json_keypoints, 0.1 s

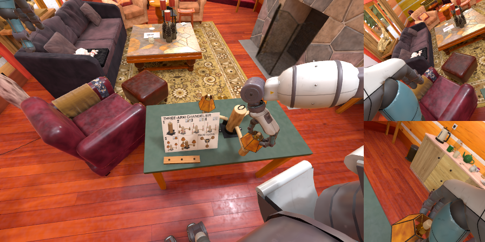R 296 -502 915, 3 -2 -100, -97 -23 -2, 50, tips 21 22 153, 34 93 154, 8 93 155. L 687 167 1335, 0 0 -100, -100 0 0, 119, tips 22 14 152, 30 -130 154, 6 -130 154. Base. Camera 129 -30 1511, 54 -25 -81, -42 -91 0
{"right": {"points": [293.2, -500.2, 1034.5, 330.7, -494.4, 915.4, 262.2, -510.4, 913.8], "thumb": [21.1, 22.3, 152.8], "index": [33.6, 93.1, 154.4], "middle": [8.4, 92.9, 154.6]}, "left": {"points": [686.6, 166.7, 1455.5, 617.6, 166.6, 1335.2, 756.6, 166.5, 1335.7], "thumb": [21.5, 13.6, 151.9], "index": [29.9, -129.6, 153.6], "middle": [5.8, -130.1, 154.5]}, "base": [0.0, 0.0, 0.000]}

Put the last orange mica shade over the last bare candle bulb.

{"right": {"points": [294.1, -500.9, 1021.4, 324.5, -496.7, 902.1, 270.1, -509.4, 900.8], "thumb": [21.7, 35.2, 150.9], "index": [33.2, 86.7, 153.5], "middle": [8.8, 86.2, 152.4]}, "left": {"points": [687.5, 166.6, 1455.2, 618.3, 166.5, 1335.0, 757.3, 166.4, 1335.4]}, "base": [-0.1, 0.1, 0.000]}
